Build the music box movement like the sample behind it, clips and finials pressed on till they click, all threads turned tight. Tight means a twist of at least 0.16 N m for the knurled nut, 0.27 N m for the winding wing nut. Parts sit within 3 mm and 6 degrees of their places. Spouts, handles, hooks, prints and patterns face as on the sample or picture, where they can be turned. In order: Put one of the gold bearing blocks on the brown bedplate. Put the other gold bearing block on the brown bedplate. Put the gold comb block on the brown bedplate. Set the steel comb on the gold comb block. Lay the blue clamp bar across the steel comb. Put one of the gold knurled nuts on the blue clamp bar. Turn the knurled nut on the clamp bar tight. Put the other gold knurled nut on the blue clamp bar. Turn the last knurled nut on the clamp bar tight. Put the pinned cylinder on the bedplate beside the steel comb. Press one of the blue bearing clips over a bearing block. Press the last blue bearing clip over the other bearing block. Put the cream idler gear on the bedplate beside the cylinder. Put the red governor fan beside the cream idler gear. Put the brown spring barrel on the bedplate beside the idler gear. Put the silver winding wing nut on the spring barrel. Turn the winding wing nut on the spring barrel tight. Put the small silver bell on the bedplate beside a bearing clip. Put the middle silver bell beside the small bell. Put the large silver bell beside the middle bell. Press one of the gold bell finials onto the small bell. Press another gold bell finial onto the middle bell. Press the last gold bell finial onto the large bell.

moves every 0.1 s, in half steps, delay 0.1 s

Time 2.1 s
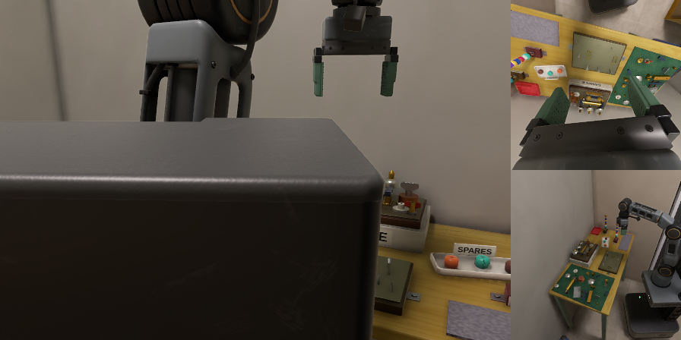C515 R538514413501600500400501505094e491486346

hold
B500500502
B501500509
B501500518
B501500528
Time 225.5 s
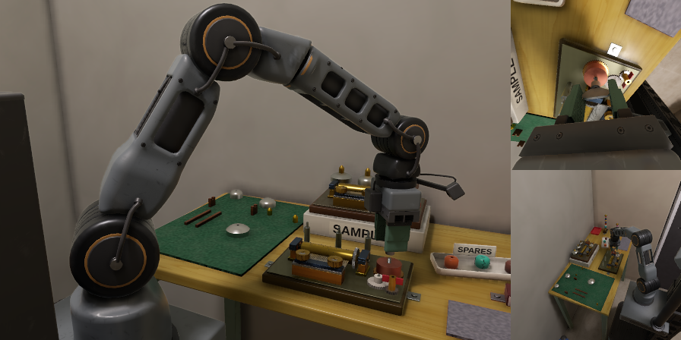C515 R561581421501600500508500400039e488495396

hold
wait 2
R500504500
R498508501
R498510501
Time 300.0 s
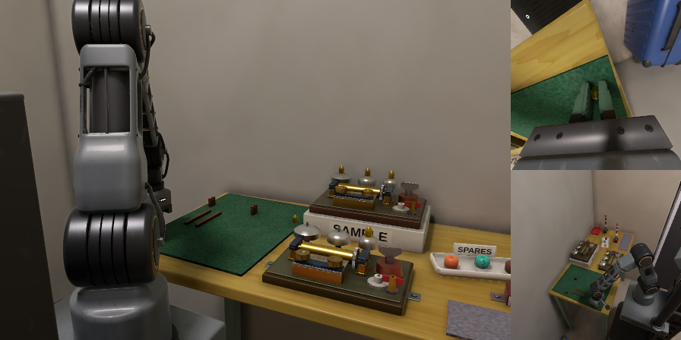C515 R439596470500600501423499564012e448489408

R502430499
R516416495
R535414492
R563436484
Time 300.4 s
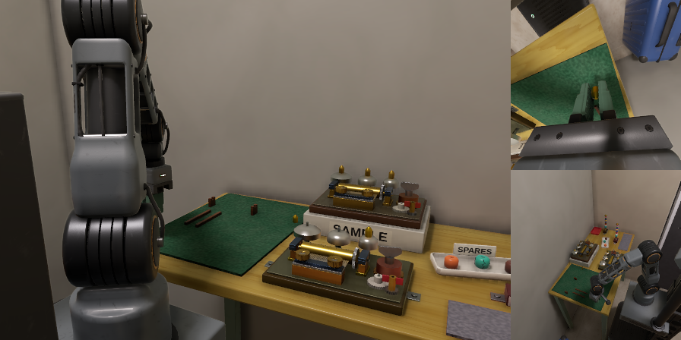C515 R443579469500600501423499564012e450486396

R585466477
R599488473
R605498472
R605500472
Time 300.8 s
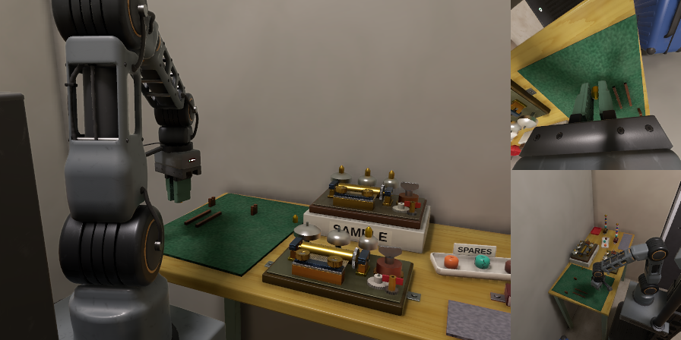C515 R463574464499600501423499564012e452485390

R605502472
R605502472
R605502472
R603502473
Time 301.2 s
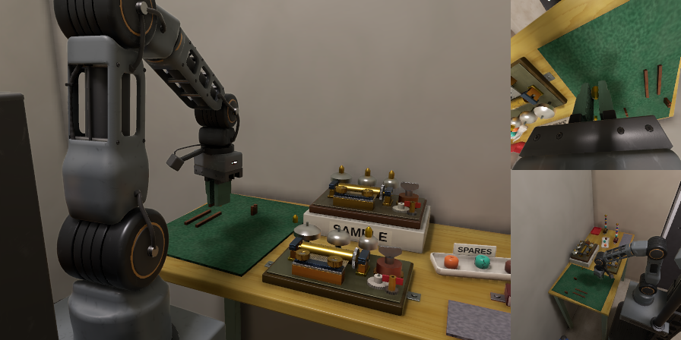C515 R485574458499600501423499564012e454485390

R605502472
R605502472
R605502472499500498500
R606502473
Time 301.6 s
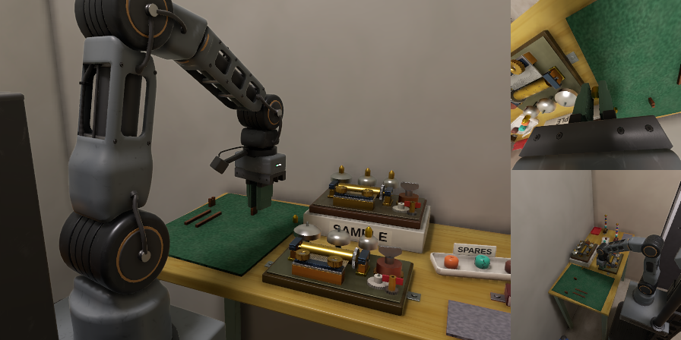C515 R508574452500600501423499564012e460486394

R606504473
R605504472
R605504472
R594508476
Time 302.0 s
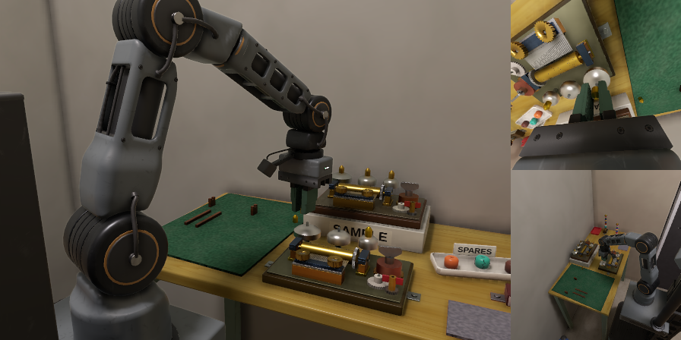C515 R530574446500600501424499564012e470489398

R578514482
R551520487
R526520493
R511512498
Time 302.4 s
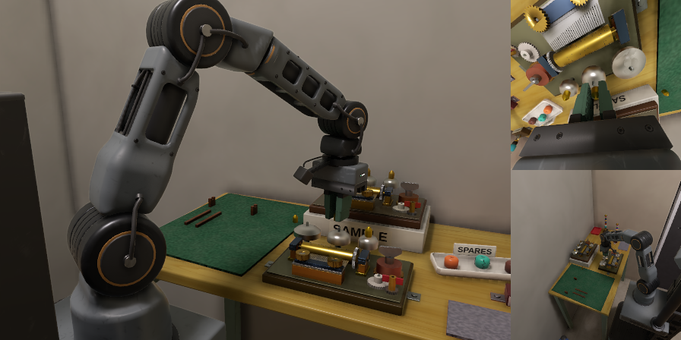C515 R542578443500600500424500564012e478492401

hold
R500502500
hold
hold
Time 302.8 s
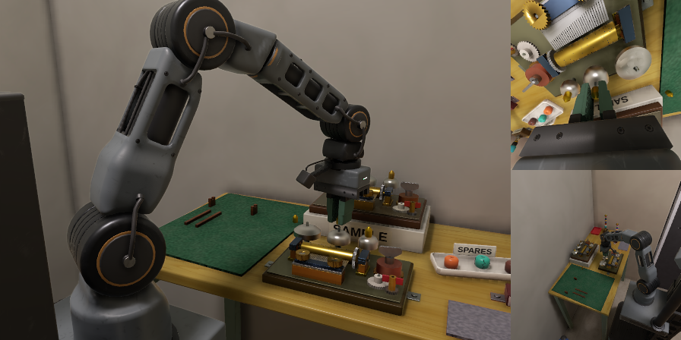C515 R542578443500600500423500564012e478492401

R500504500
R500508500
R500510500
R500510500
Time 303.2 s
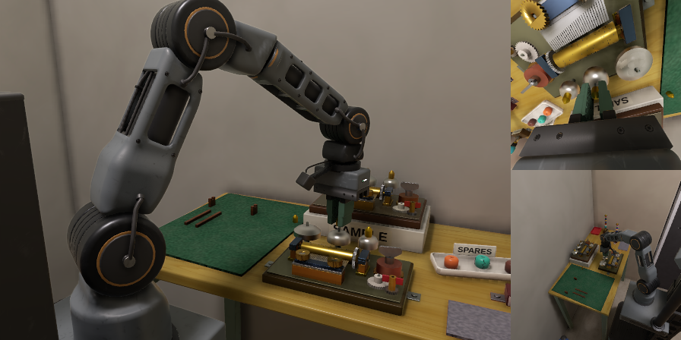C515 R542580443500600500423500564012e479492401

R500512500
R500512500
R500510500
R500510500
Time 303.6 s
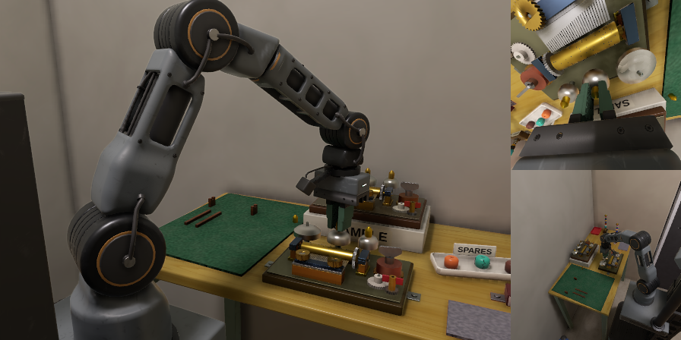C515 R542582443500600500423500564012e480493402

hold
hold
R500502500500500500510
R500502500500500500508
hold
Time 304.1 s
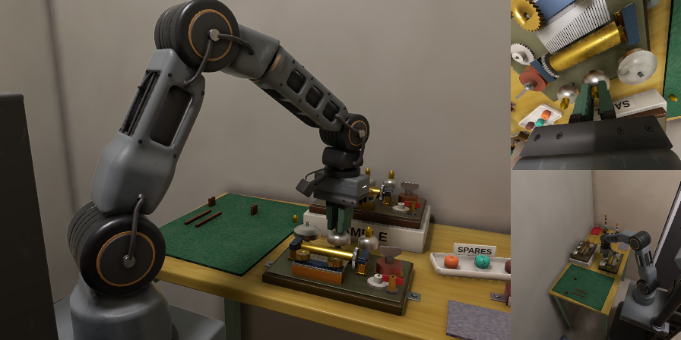C515 R542582443500600500423500564016e480493402

R500500500
hold
hold
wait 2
R500490500
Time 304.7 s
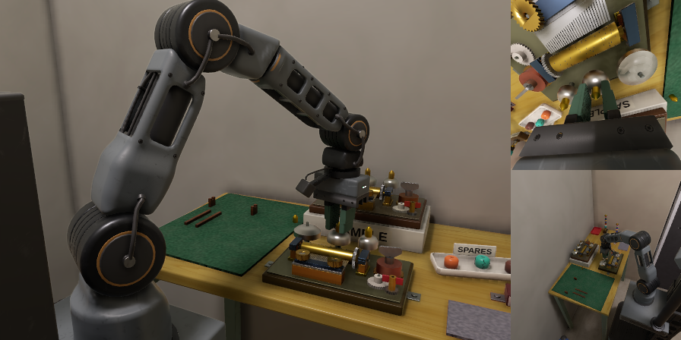C515 R542583443500600500423500564020e480493402

R499476503499502498505
R497458514499506498500
R490448530500514500500
R481458559499526498500
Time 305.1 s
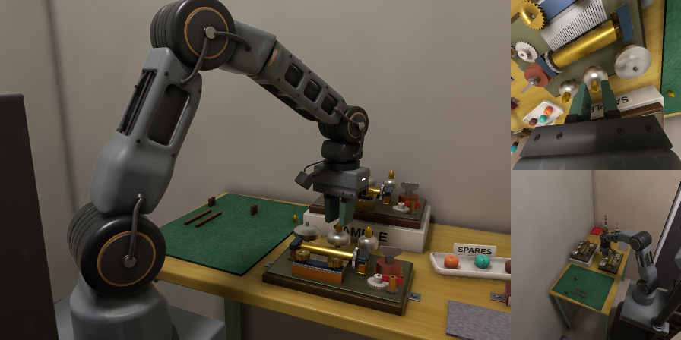C515 R541576445501600500426501567020e477491401

R473476585500536496500
R469492597500540496500
R468498596501542497500
R469500597502542496500
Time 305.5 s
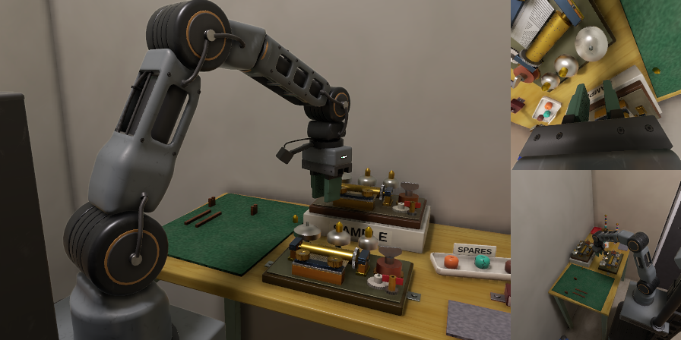C515 R535571463503600499446503584025e477494409

R468502600502542496500
R467504598502540496500
R468510596502540496500
R473534581502542496500
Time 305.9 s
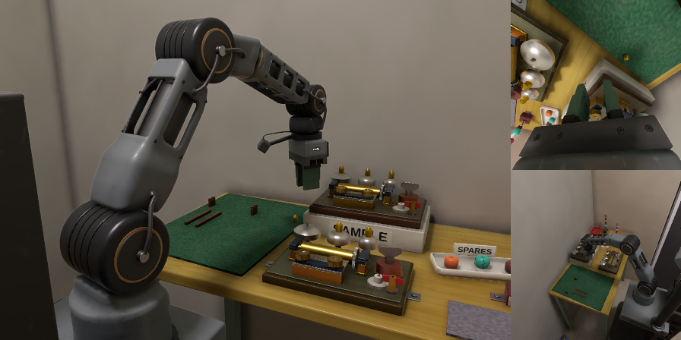C515 R528572485506600499474503597025e478500421

R479560565504542495500
R490574537504542495500
R497574514504540495500
R500554500502530496500
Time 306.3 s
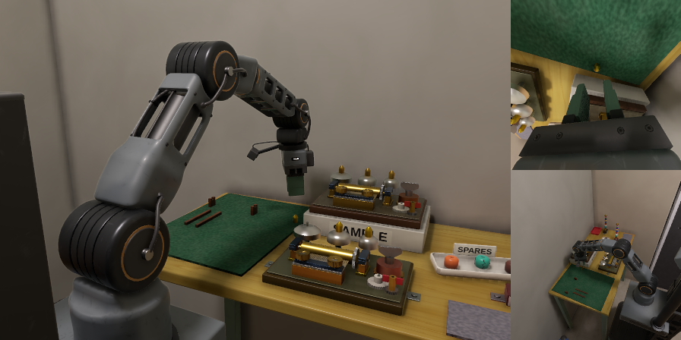C515 R524585496509600498506501600025e479507429

R499534498503518498500
R500514500502508499500
R502504499
hold
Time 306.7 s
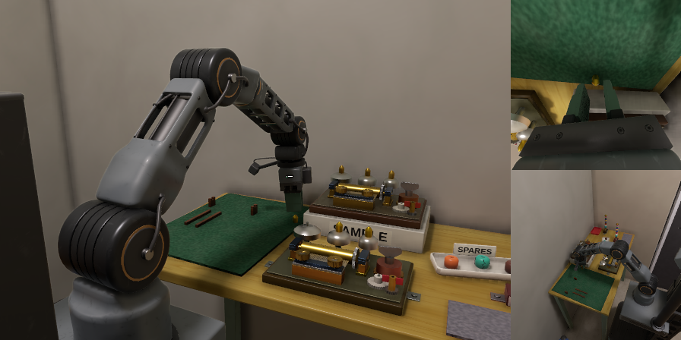C515 R524591496510599498518500598025e479508430

hold
R500506500
R500514500
R500526500
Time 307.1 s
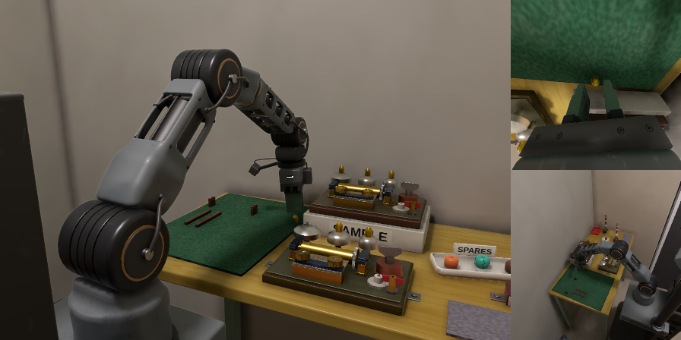C515 R524592496510599498518500598025e480508431

R499536498
R499530498
R500518500
R500508500
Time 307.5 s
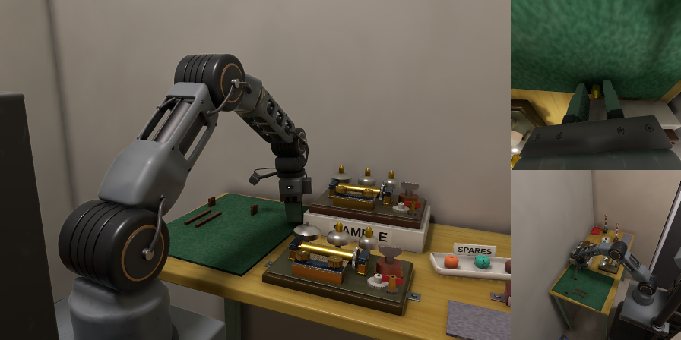C515 R524598496510599498518500598025e481510432

hold
hold
R500500500502500499482
hold
hold
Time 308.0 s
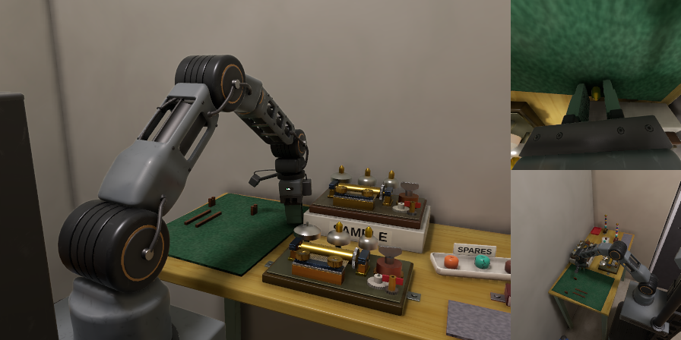C515 R524599496510599499517499598025e481510432

hold
hold
hold
hold
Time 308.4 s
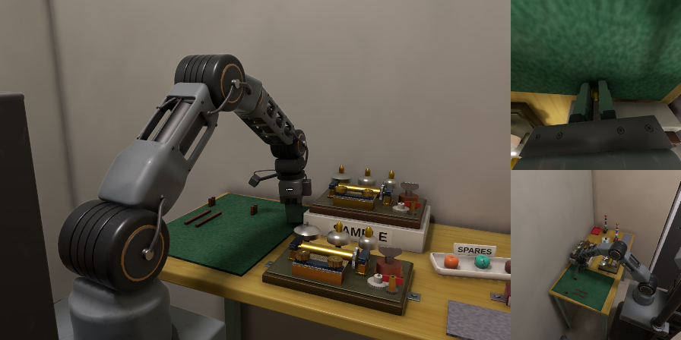C515 R524599496510599499518499598012e481510432

hold
R500494500
R500484500
R500464500500498500500
R500442500500496500500
R500424493498490501500
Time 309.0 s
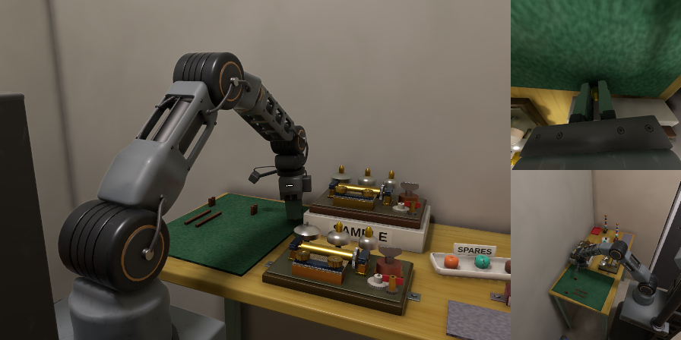C515 R524593496510599499517499599012e479507430

R502412480498482501500
R503422456500476500500
R504448427500476500500
R504476408498476501500
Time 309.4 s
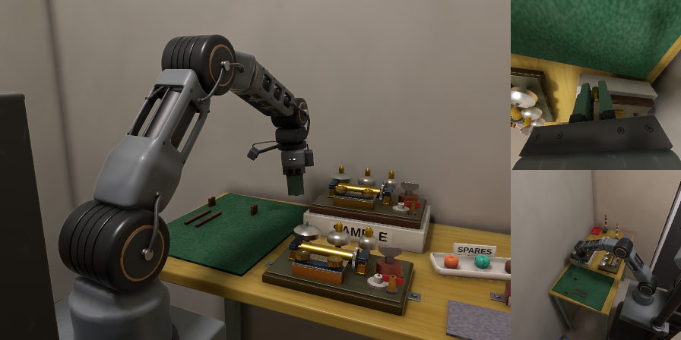C515 R525577489511599501502499600012e475498420

R505490400498476501500
R504498398500476500500
R504500398500476500500
R504504405498476501500
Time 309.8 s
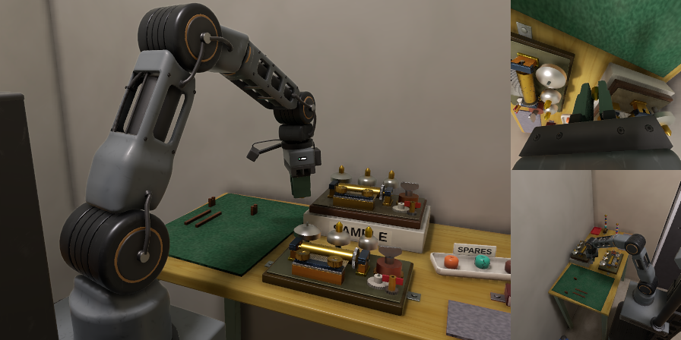C515 R526575468510599503484499599012e470490405

R503510415497476499500
R503516437499480498500
R501518464500486500500
R501514487500492500500
